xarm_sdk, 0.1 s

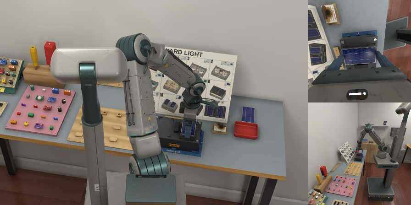R 432 -165 89, 0 0 -100, -98 18 0, 99. Base. Camera -882 25 1453, 73 -2 -69, -1 -100 3
arm.set_servo_cartesian([431.9, -165.1, 89.0, -180.0, 0.0, -100.5])
arm.set_gripper_position(765)
base.move(0.0, 0.0, 0.0)

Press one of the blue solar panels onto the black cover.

arm.set_servo_cartesian([432.0, -165.0, 79.9, -180.0, 0.1, -100.7])
arm.set_gripper_position(680)
